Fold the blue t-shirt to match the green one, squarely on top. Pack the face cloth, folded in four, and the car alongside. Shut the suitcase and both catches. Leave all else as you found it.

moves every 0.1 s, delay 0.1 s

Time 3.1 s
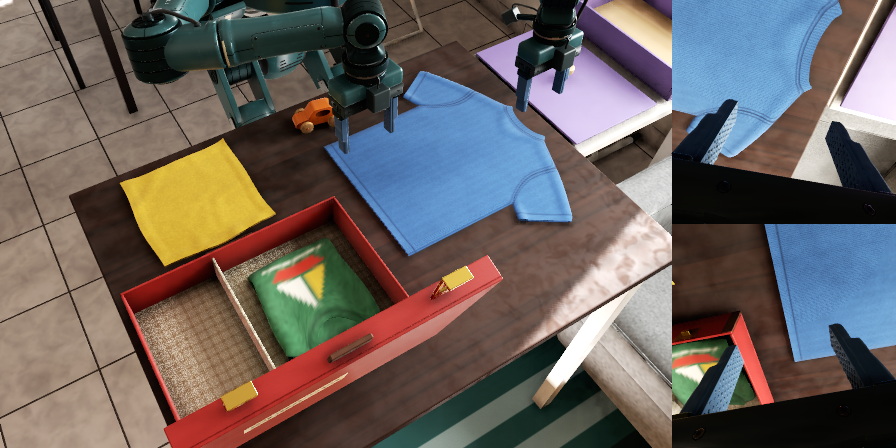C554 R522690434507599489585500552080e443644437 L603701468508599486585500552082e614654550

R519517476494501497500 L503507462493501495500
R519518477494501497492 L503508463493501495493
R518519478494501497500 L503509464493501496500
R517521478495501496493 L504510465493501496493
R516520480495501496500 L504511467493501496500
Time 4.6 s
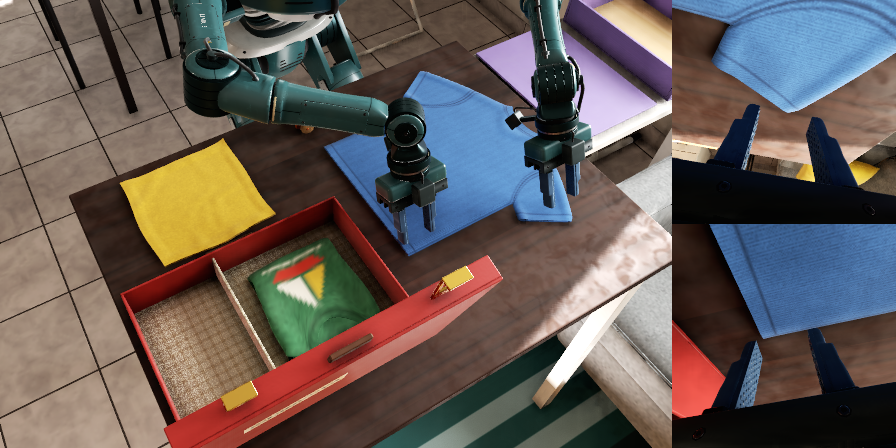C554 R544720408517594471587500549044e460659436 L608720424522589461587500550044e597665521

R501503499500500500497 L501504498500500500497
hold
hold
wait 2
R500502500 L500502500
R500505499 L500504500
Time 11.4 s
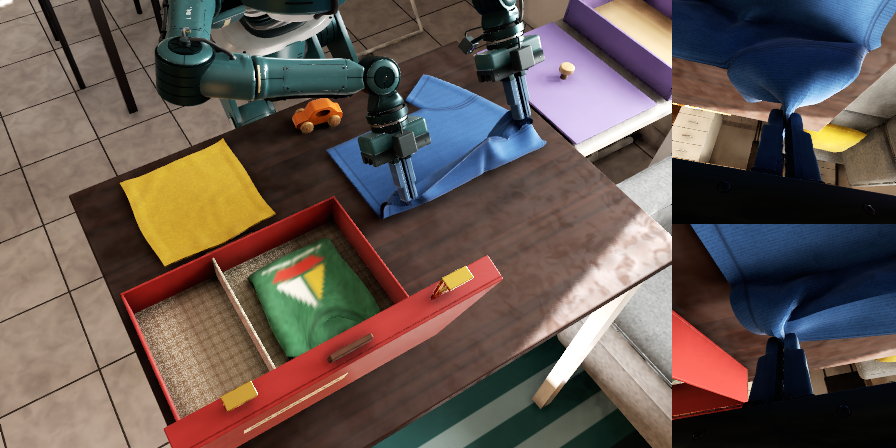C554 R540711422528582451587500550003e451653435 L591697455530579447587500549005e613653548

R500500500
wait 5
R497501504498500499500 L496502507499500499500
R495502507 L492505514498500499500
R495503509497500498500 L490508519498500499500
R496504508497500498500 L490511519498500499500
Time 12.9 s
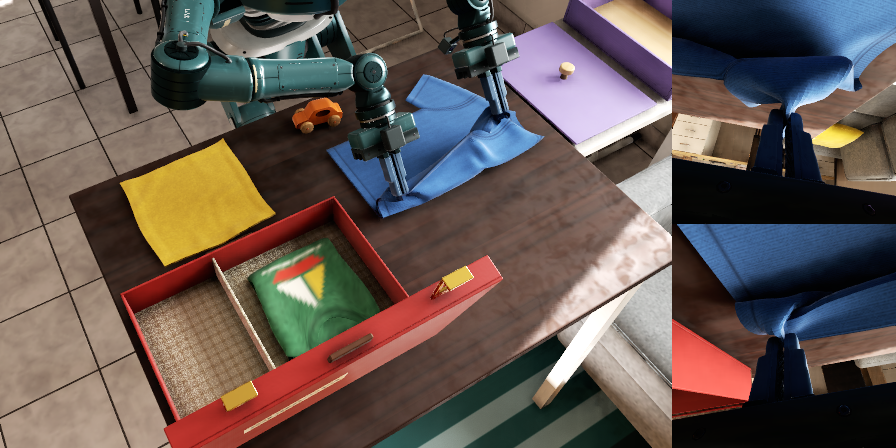C554 R537714427532577445587500550003e449654435 L584705467532575443587500549005e615658554

R497509505497500498500 L494522510498500498500e502510503
R498509503497500498500 L496522507498500499500e500512500
R499508502497500499500 L497519505498500499500
R499505501 L499512503
hold
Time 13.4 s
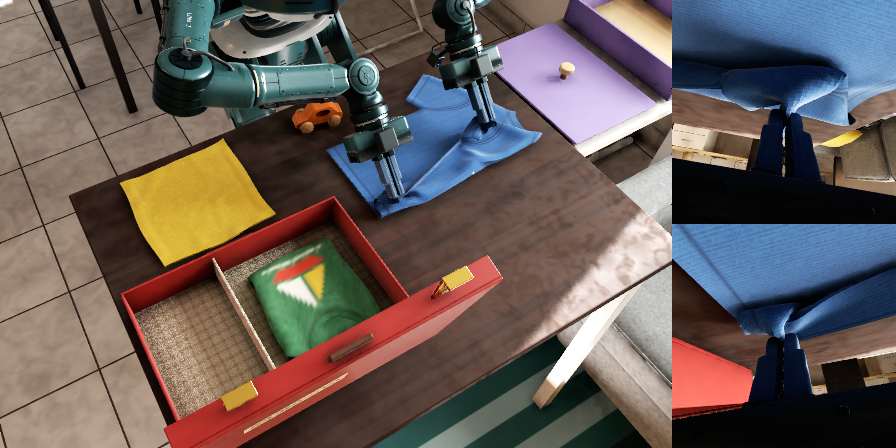C554 R536719429534573440587500550003e450657435 L581716472534572440587500549005e616663555

hold
hold
hold
hold
R501497498 L501491497
R502495497499500499500 L503483494499500499500
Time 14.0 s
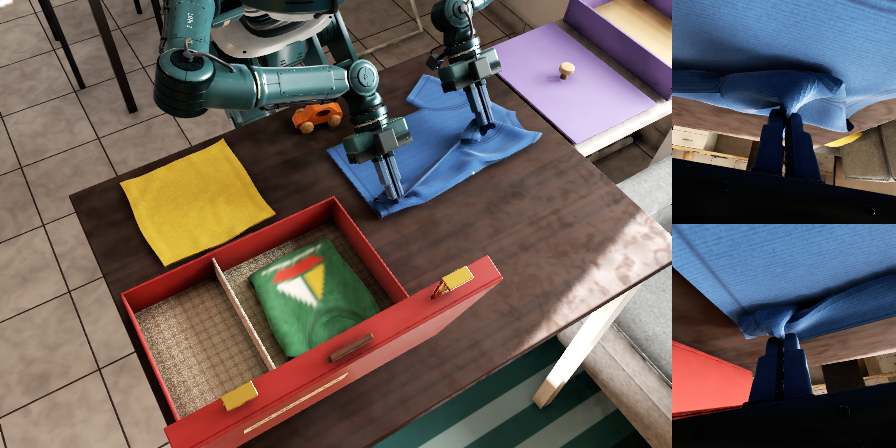C554 R536719429534572440587500550003e450658435 L581717472534572440587500549005e616664556

R503494495 L505478491
R503494495 L507478489
R504494493499500500500 L509478485
R504494492 L510479482499500500500e497488494
R505494491499500499500 L512481478e497487493
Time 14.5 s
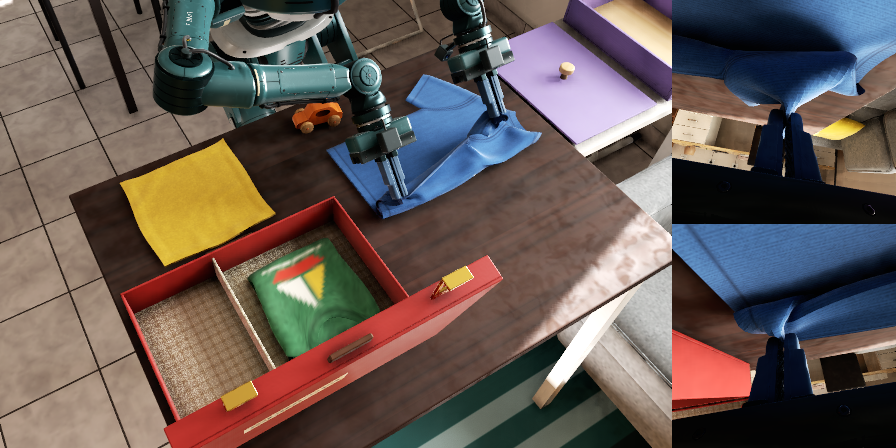C554 R537716426535571439587500550003e450656435 L584706466535571439587500549005e616659555

R506494490 L514484475
R506495489 L515488475
R506497490 L515492476
R505499491 L513497479
R505501492 L511500481
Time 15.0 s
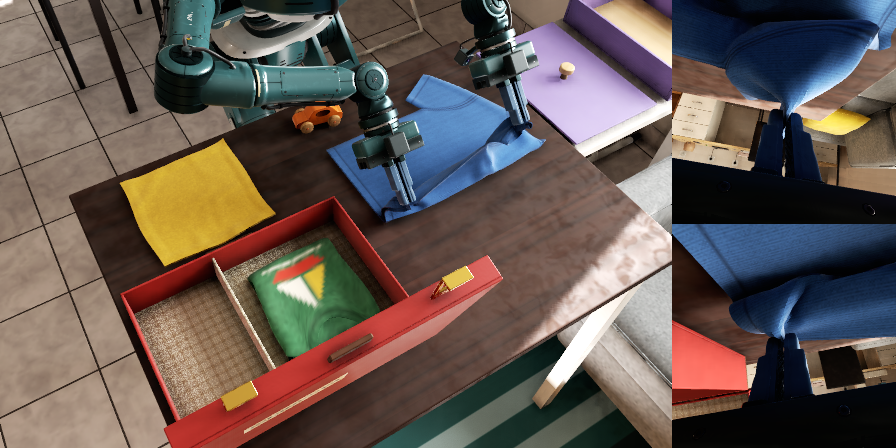C554 R540714421536570439587500550003e450656435 L592700453535571439587500549005e614656550

R504501493 L509501484
R504501493 L508501487
R503501494 L506502490
R502501496 L504502492
R501501498 L502501495
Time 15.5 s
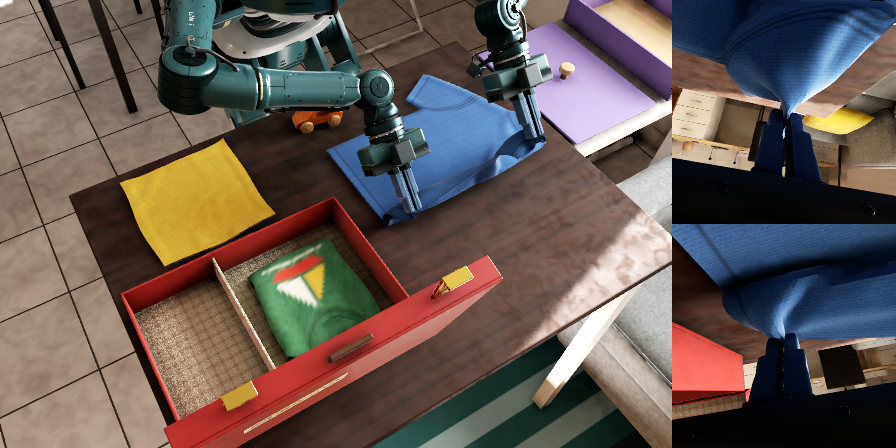C554 R542714417536570439587500550003e451656435 L596701446535571439587500549005e612657546

hold
hold
hold
hold
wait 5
R499500502 L498502505
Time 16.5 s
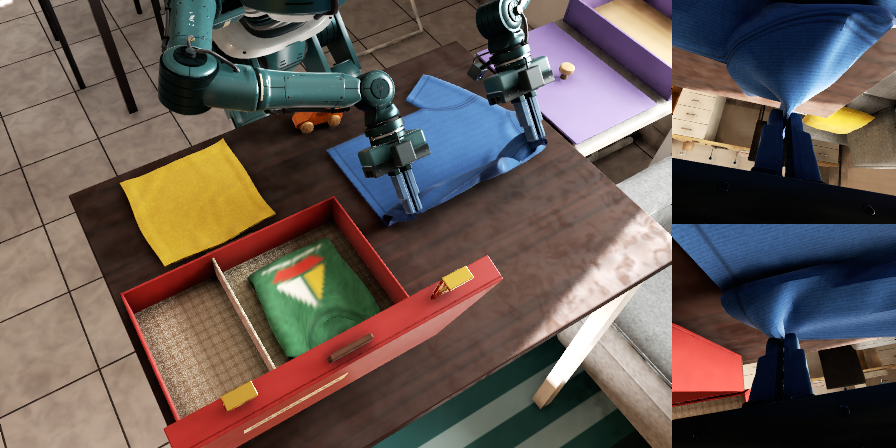C554 R543715417536570439587500550003e452657435 L596701445535571438587500549005e612657545

R498501504 L495503510
R496501505 L492505514e503498508
R496502505 L491506515
R496503505 L491509516
R496504506 L491512516
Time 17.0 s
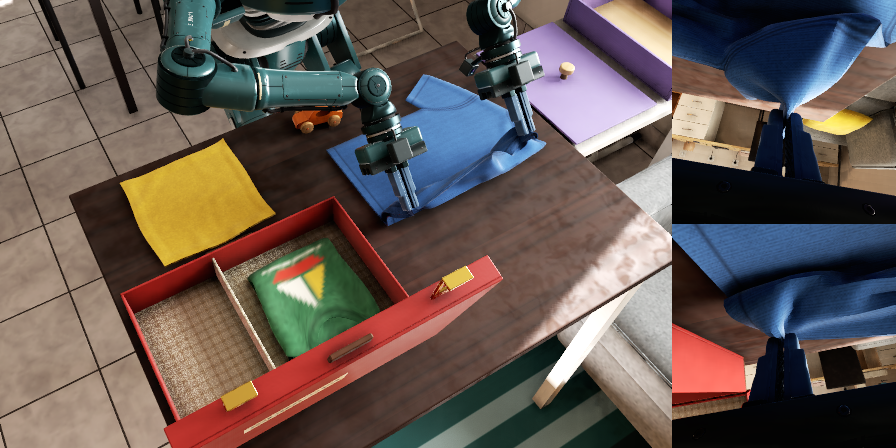C554 R541715419536570439587500550003e451657435 L593703451535571438587500549005e613657548

R496504506 L491514515
R496504505 L491515514
R497504504 L493518512
R497504504 L494518511
R497504504 L495518509
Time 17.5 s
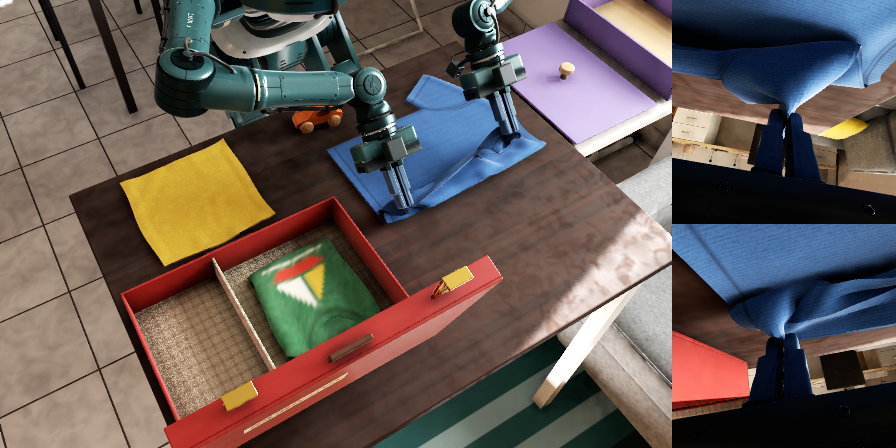C554 R539717422536570439587500550003e450658435 L588711459535571438587500549005e615661551

R498504504 L496517507
R499503504 L497515506e500505500
R499503503 L498513505e500502500
R499502502 L499507502e500501499
hold
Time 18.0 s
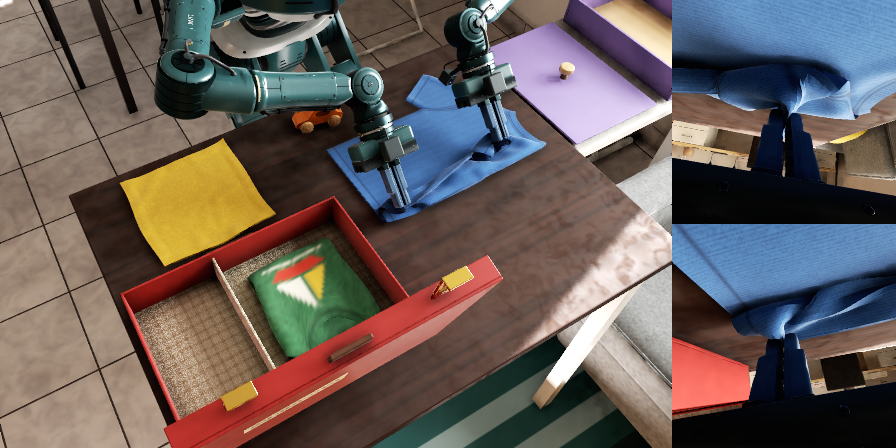C554 R538719424536570439587500550003e450658435 L587719462535571438587500549005e615664552

L500500500
hold
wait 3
R500500500500500500510 L500500500500500500509
hold
hold
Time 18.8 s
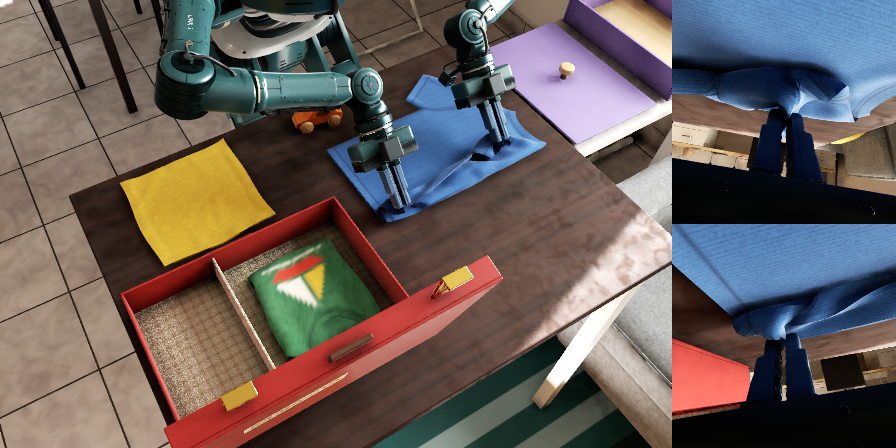C554 R538719424536570439587500550010e450659435 L587719462535571438587500549011e615664552

hold
R499500502 L499500502
R497500505e502496501 L497500506
R495499507 L495499509
R494499509500500500503 L493498511
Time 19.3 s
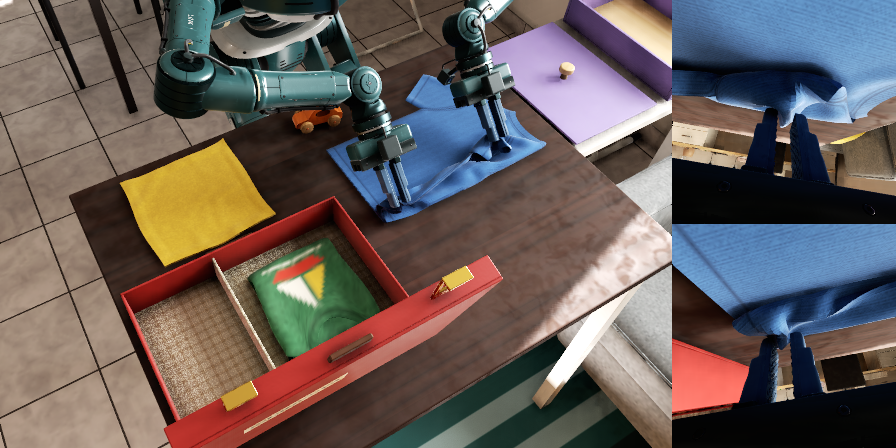C554 R537719425535570438587500550013e450658435 L586719464535571438587500549014e615665552

R493500510500500501504 L492497512500500500504
R493500511501500501500 L492498514
R493498512502500501504 L491497515502500500507
R492496513502501501500 L491495515503500501500
R492494513503501502504 L491492515504500502504
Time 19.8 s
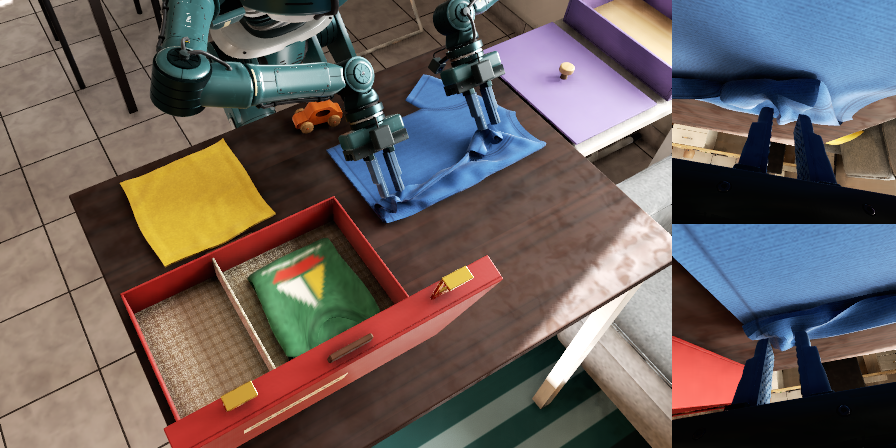C554 R534718431535572440587500550021e449657435 L582717471534572439587500549021e616665555

R491493514505500503500 L491490516504500503500
R491490514506500503500 L490489515506500504500e501488504
R491488514508500504500 L491488515508500504500e500485502
R491485514508500505504 L492486514508500505504
R492483513508500505500 L492486513508500505500
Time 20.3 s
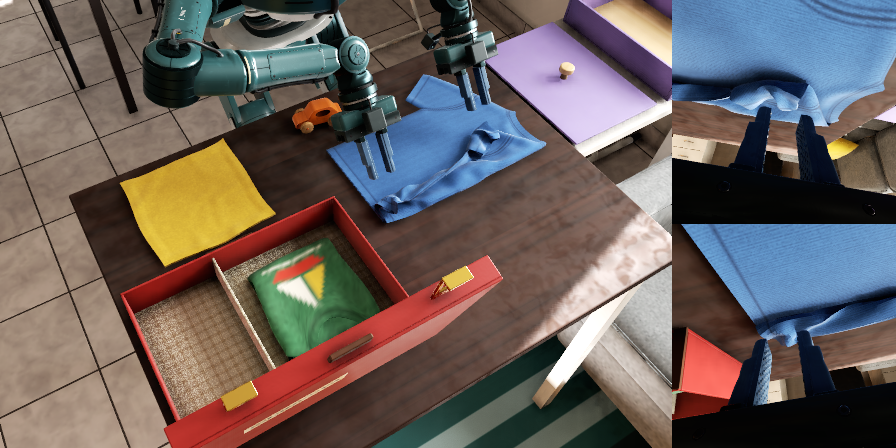C554 R529713438530580448587500549029e446653435 L577712479530580447587500549028e616660557

R493482512507500504500 L493486511507500504500
R494483510506500504500 L494486509506500504500
R495487507505500503500 L496490506505500503500
L498495503
hold
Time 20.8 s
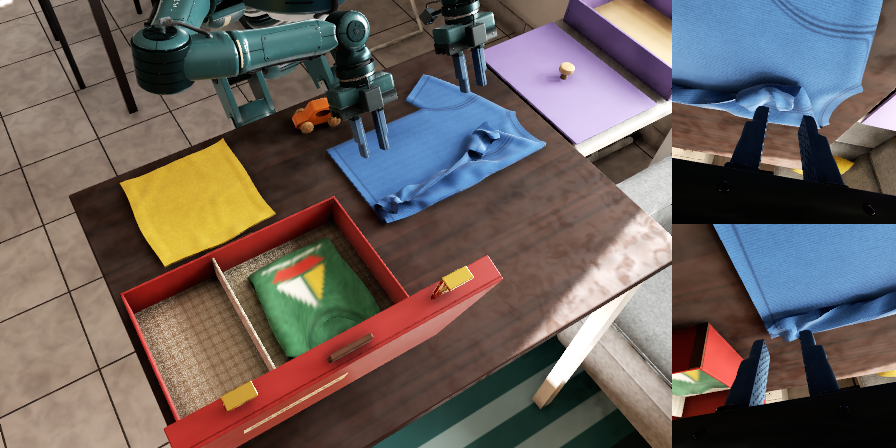C554 R526705444525587457587500550029e444648436 L574705484524587456587500549029e616655558

hold
hold
R501500498501503500503 L501500497501502500503
R502500495503507501504 L502501494502505501505
R503501494504510501500 L502501492503506502500
R503501493504511501500 L502501493504507502503
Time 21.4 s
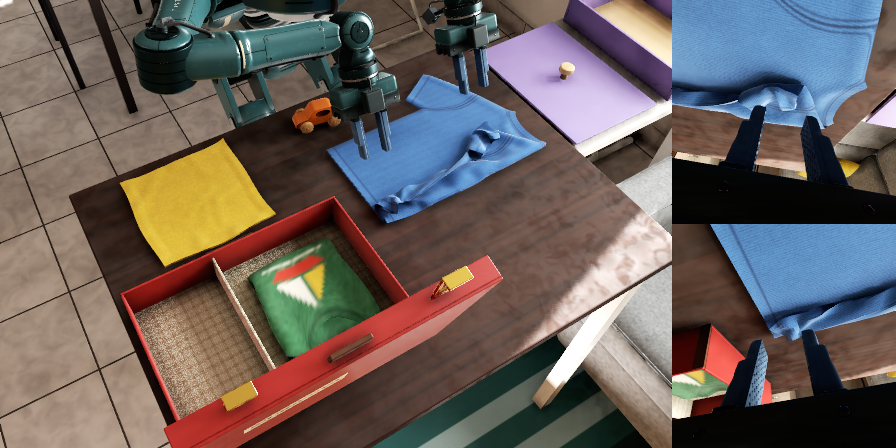C554 R526705442521588458590499544033e445648436 L575705482522588457589500545034e616655558

R504501493504511501500 L501500492504508502500
R504500493504511501505 L502501492504508502500
R504501493505512501500 L502501491504508502500
R503501492505513501503 L502501491504509502506
R503501492505514501500 L502501491505510503500
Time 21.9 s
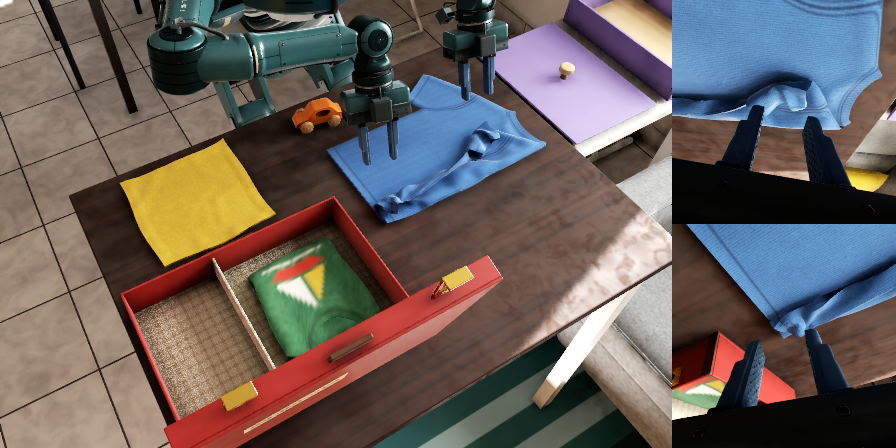C554 R528706439511592462597498524041e450648436 L575706478513591461595500532041e616655557

R504500492505515501500 L502501491505510503503
R504501493506515501500 L502500491505510503500
R504501493506515501506 L502501491505510502503
R504501493506516501500 L502501491505511502500e497497491
R504501493507517501500 L502501492506511503504
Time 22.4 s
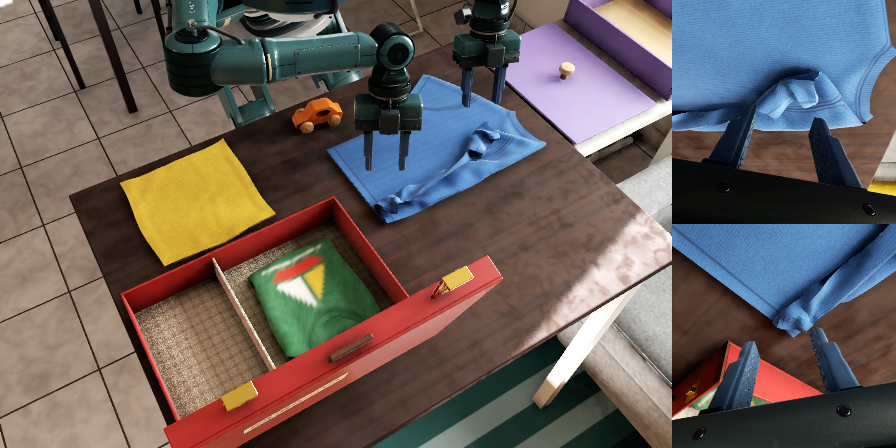C554 R530706435500595470600499496047e456649436 L577706473502595469599502514049e615656554

R504501493507517501503 L502500492506512503500
R504501493506517501506 L501501493506512503504
R504501494506517501500 L501502493506512503500
R503501495507518501503 L502502493506512503504
R504501495507518501500 L502501494506512503500
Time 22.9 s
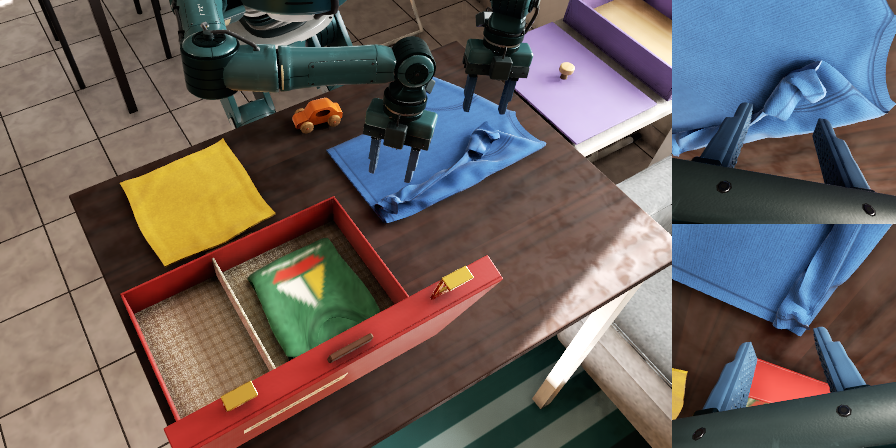C554 R532707431490598484594503466056e461651437 L577707469491598480599507493060e613656549

R504501496507518502504 L502501495506512503504
R503501496507518502500 L501502495506512503500
R503502497507518501503 L501502496506512503503
R503502497507518501500 L501501497506512503500
R503501498507517501503 L501501497506512503504
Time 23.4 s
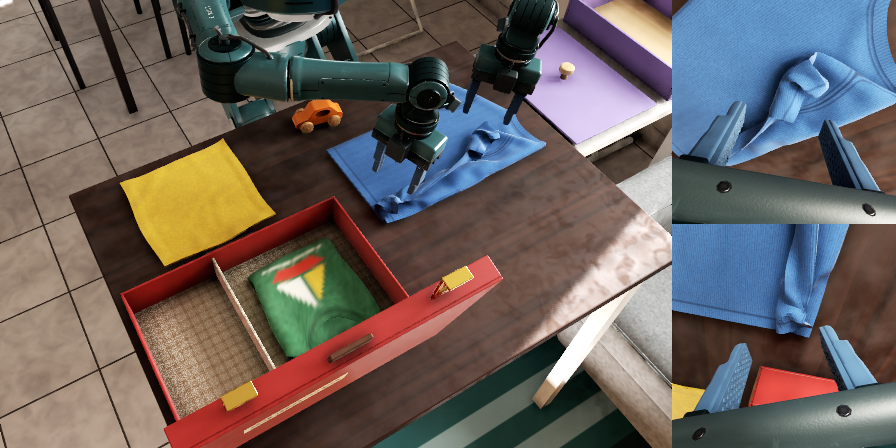C554 R534707429486599502577512438063e467654438 L578708466483598494595515473068e611657541

R502501498507517501500 L501502498506512503500
R502501499507517501503 L501503499506512503504
R502501500507517502500 L500502500506512503500
R502501500506516502500 L500502500505511503500
R501503499504511501500 L500503500504507502500
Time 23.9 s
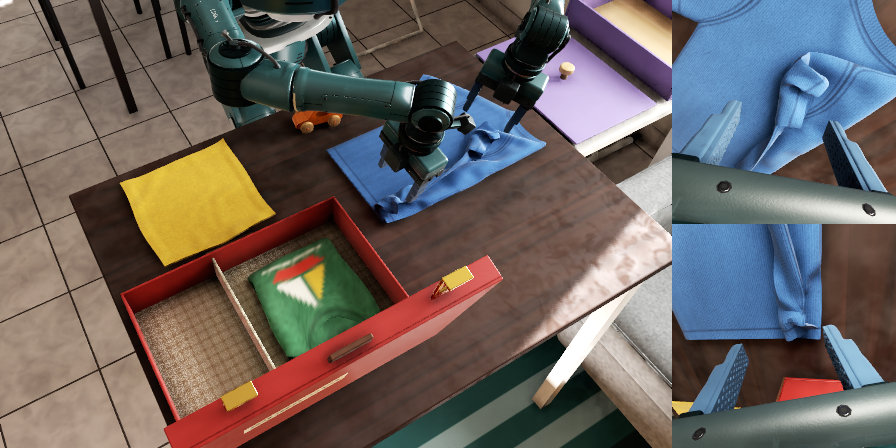C554 R535708429486597519554524419069e470657439 L579709466478597510586524455076e607659534

R501504499502505500500 L501505499e497497496
R501506499 L501507499501501500500e498499497
R501508499e501501500 L501509499
R500510499 L501511500
R500511499 L501512500
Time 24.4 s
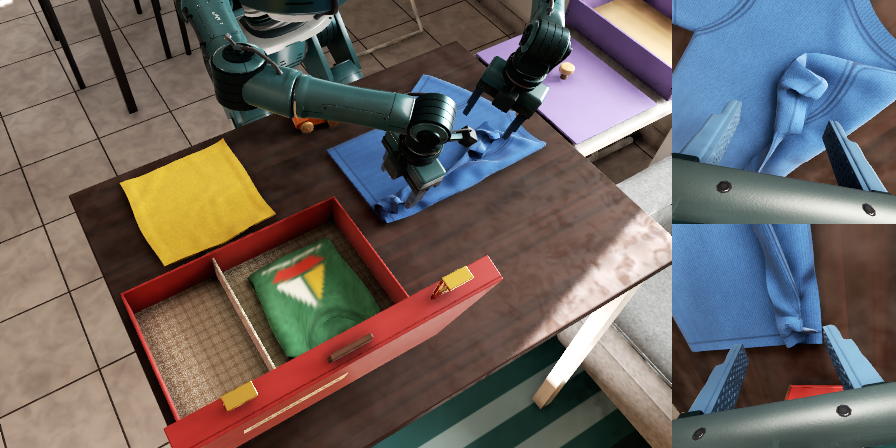C554 R536711428487597523548526416069e471659439 L579712465477596514583526451076e605659532

R500512499 L500513500
R501511499 L501512499
R501511500 L501511499
R500511500 L501511500
R500510500 L500510500
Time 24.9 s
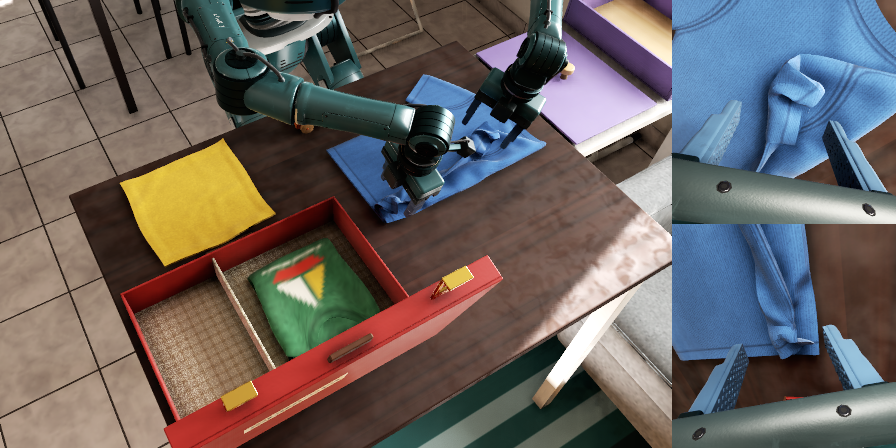C554 R536717428487597523548526416069e471661439 L580718465477596513583526451076e606662531

R500508500 L500509500
R500505500
L500502500
hold
hold
hold
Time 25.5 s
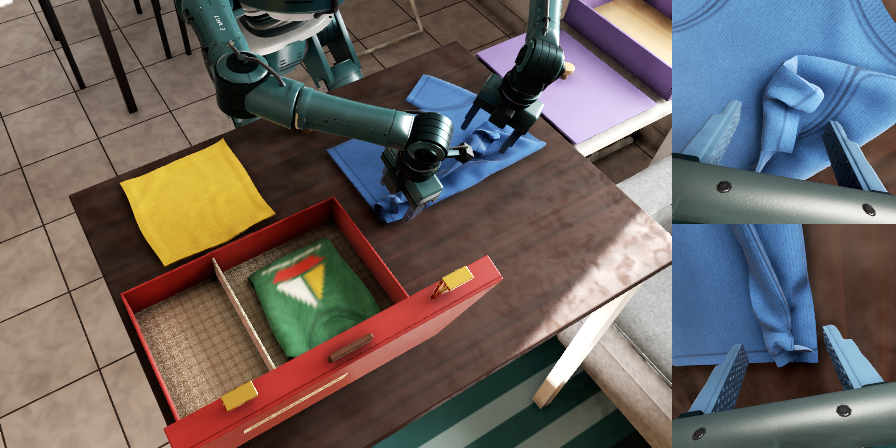C554 R536720428487597523548526416069e471663439 L579721465477596513583526451076e606664531

R500500501 L501501502
R499501502 L501502504
R499501503 L501503505
R498502503500500500496 L500503506500500500495
R498502504 L498503506
R497502505500501500496 L496502505500500500492
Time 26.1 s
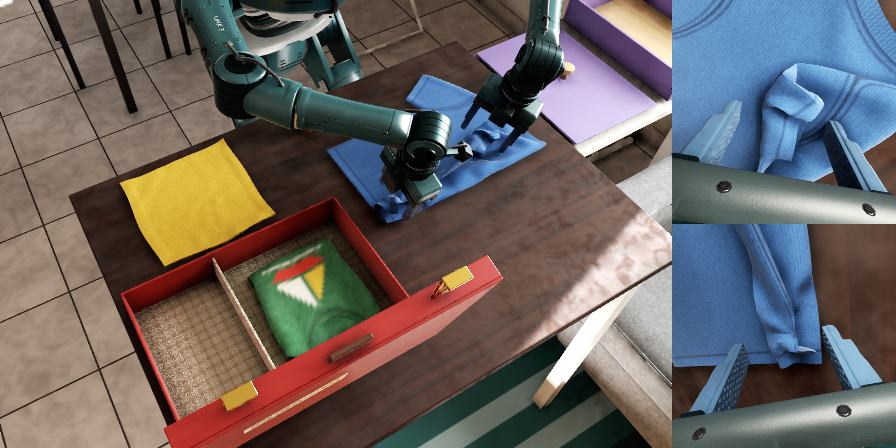C554 R536720429487597523548526416065e470663439 L580722467477596513583526451075e607664533

R497501506 L495501504
R496501507500500500496 L494501504500500500495
R496501507 L493501504
R496501507500500500496 L492501504500500500495
R496500507 L492500503
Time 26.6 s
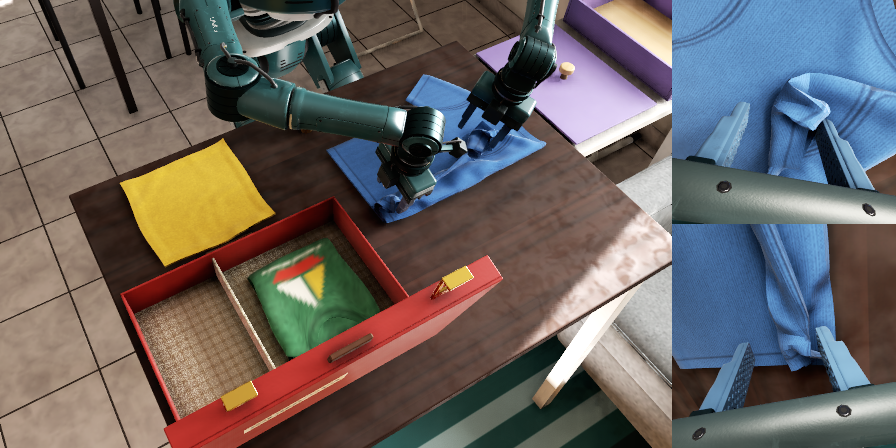C554 R534721432487597522548526416057e467663438 L577723470477597513583526451062e608665535

R496500507500500500497 L493500503500500500496
R497500506 L494500503
R497500505 L494500503
R497500504 L495500503
R498500504 L496500503
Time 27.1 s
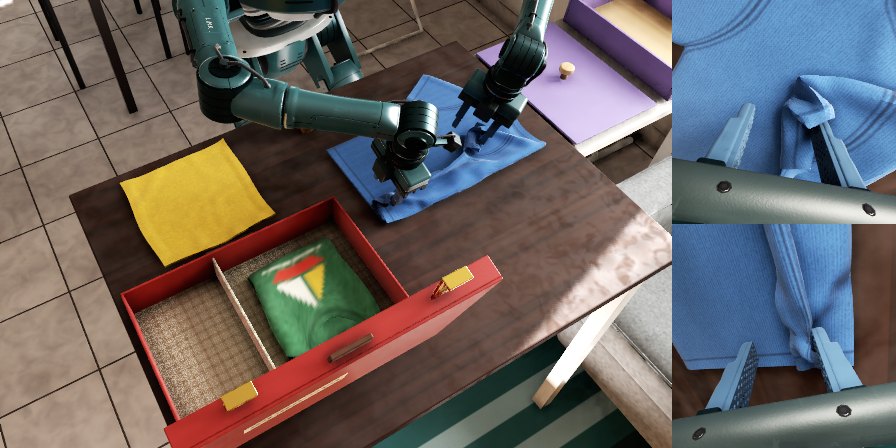C554 R532721435487597522548526416050e465663437 L573723471478597513583526451053e608665535

hold
R500500501500500500497 L499500500500500500497
hold
L500500500
hold
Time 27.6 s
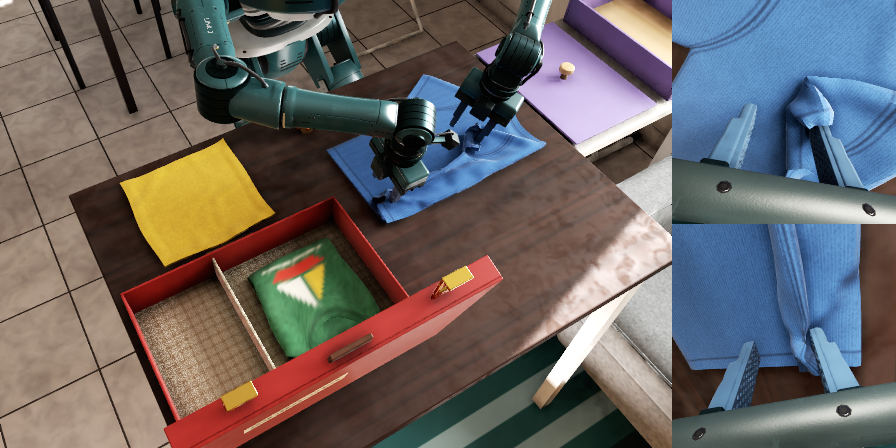C554 R531721436487597522548526416047e464663437 L572723472478597513583526451050e608665536

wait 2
R500500499500500500495 L498500501
R501501498 L497500502
R502501497500500500495 L495499503
R502502498500500500495 L494499503
R501502498500500500495 L494499503
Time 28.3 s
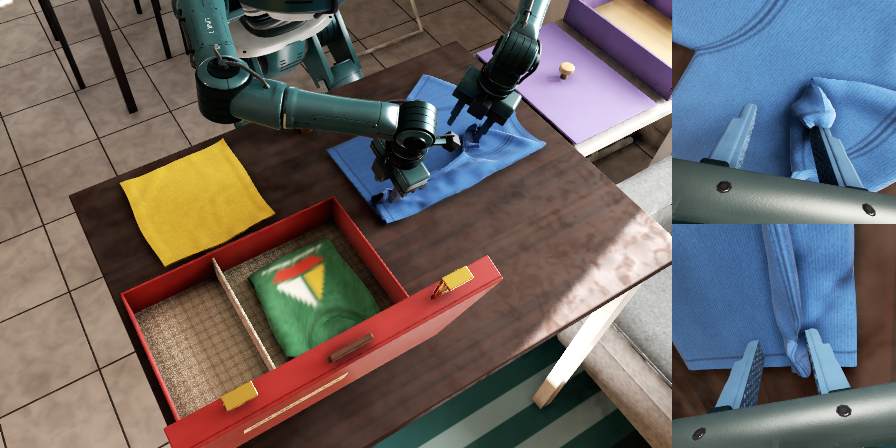C554 R532721435487597522548526416037e464663437 L571723473478597513583526451050e608665536

R501501497500500500495 L494499503500500500497
R502501497500500500495 L494499504
R502501497500499500495 L494498504
R501502497500500500495 L495498503
R501501497500500500495 L495497502
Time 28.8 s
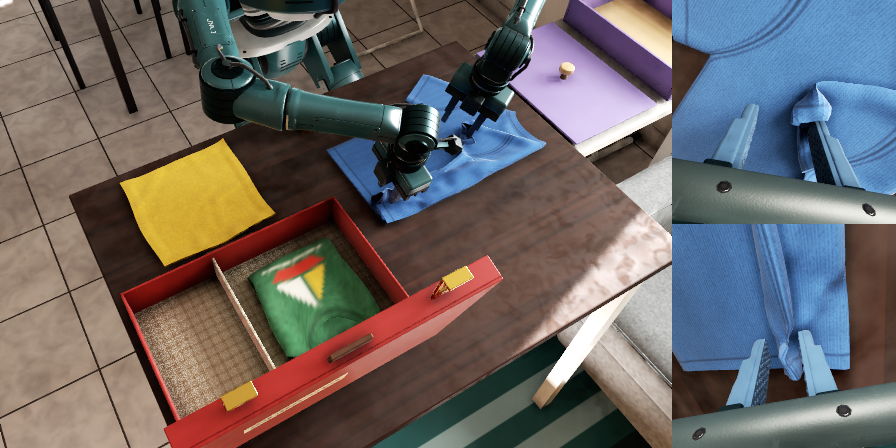C554 R533722434487597522548526416024e466663437 L568722475478597513583526451047e609665537

R502501497500500500495 L495497502
R502501497500500500495 L496498502
R501501498500500500495 L498499502
R500501500500500500495
R500500501500500500495
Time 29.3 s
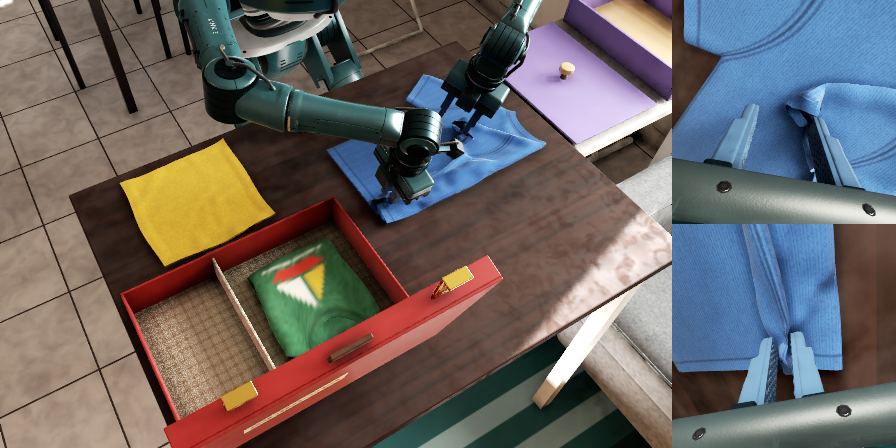C554 R533723433487597523548526416012e467664437 L566721476478597513583526451047e609664537

R500500500
R500500499500500500497
R500500500
R500500500500500500497
hold
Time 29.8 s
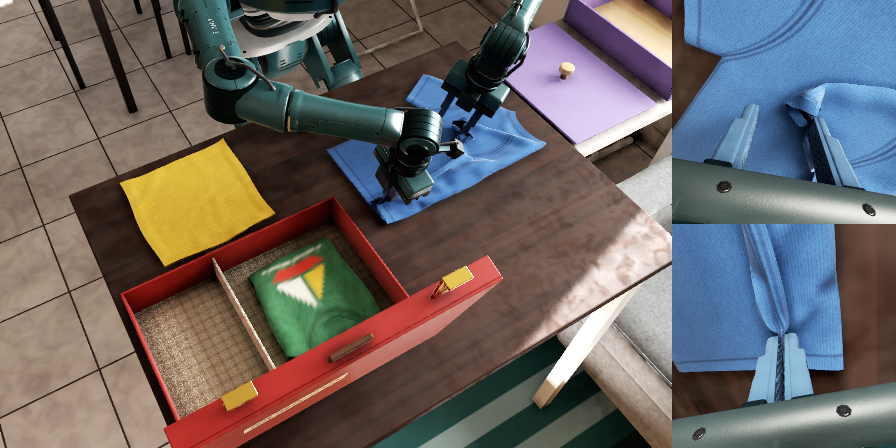C554 R533723433487597523548526416003e467664438 L566721476478597513583526451047e609664537

R500500500
R500500500500500500504
L502501501499500498500
R500500500 L505502503497500495500
L507503505496500494500
L507503505496500494500
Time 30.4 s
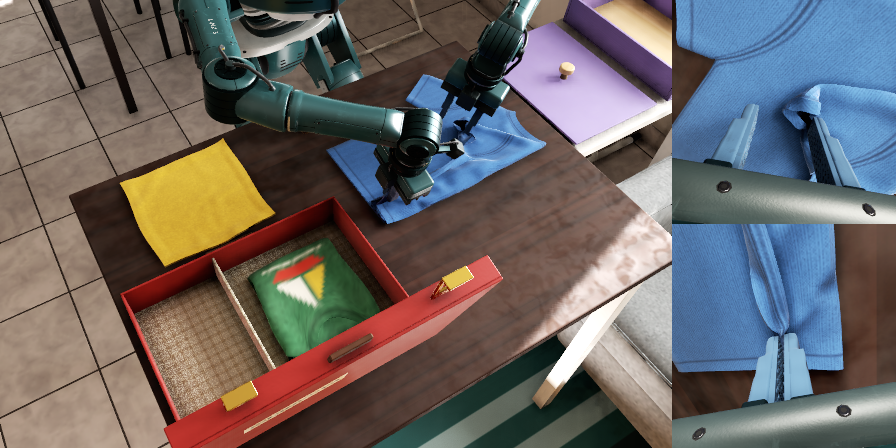C554 R533723433487597523548526416003e467664437 L567722477482598511584521450047e609664538

L506503503497500494500
L505504502497500493500e501493503
Re500499500 L503504501497500494500
L502504501497500495495
L501503500
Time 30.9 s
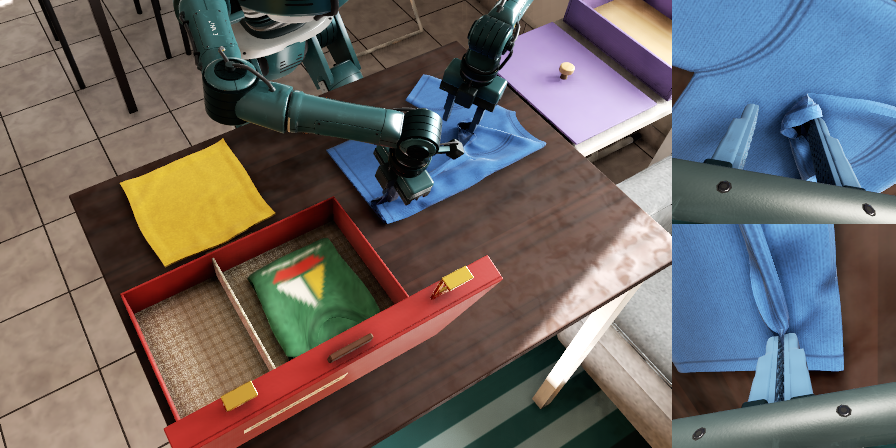C554 R533722433487597523548526416003e467664437 L570724478492600504586509449047e611661540

L501506500
hold
hold
L500500500500500500495
L500501500
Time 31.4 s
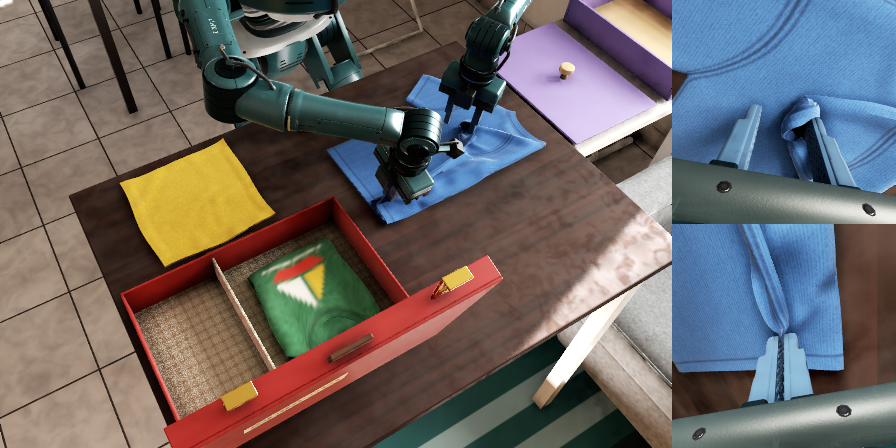C554 R533723433487597523548526416003e467664438 L570725478494600503586507449038e611661541

L500501500500500500495
hold
L500500500500500500495
hold
L501500500500500500494
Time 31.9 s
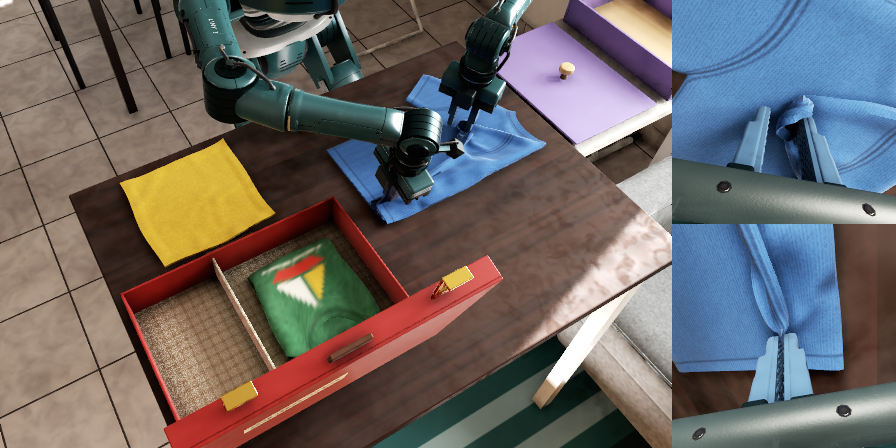C554 R533723433487597523548526416003e467664438 L570725478494600503586507449027e611662541

hold
hold
L500501500500500500495
hold
L500501500500500500495
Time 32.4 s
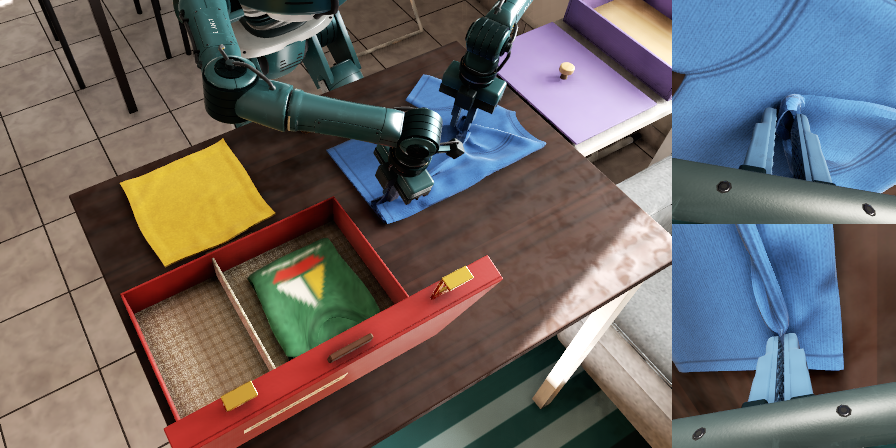C554 R533723433487597523548526416003e467664438 L570726478494600503586507449016e611662541

hold
hold
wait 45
L501500500500500500497
hold
L501500499500500500497
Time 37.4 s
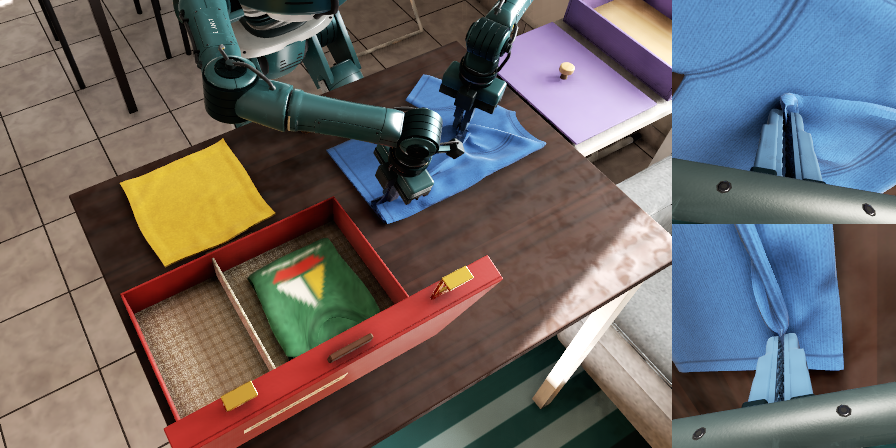C554 R533723433487597523548526416003e467664438 L570726478494600503586507449005e611662541

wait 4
L500500500500500500504
hold
R500499500499500500500 L501497500
R501498499498500499500 L502491499500500499500
R501497498497500499500 L504486497499501498500
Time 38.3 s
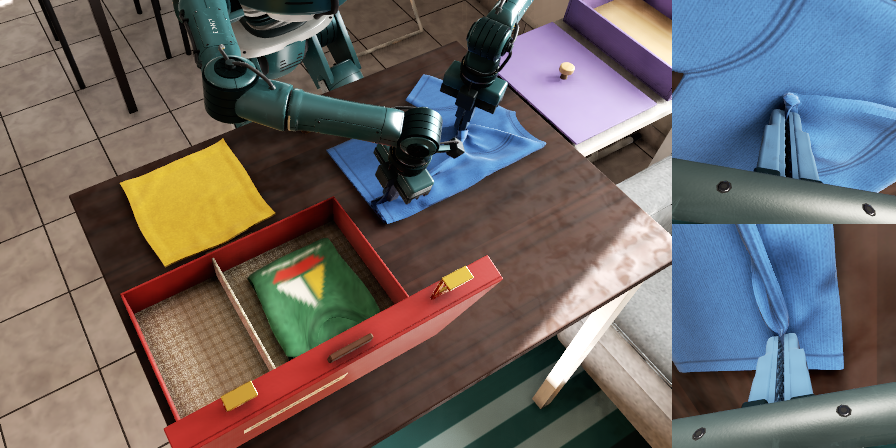C554 R533722433487597522548525416003e467663437 L571725478494600503586507449002e611662541

R502496497497500498500 L505482495499502498500
R502496496497500498500 L506481494499502498500
R502496495496500497500 L507480492499502498500
R502496495496500497500 L508479491498502498500
R503495495495500497500 L510480490499502498500
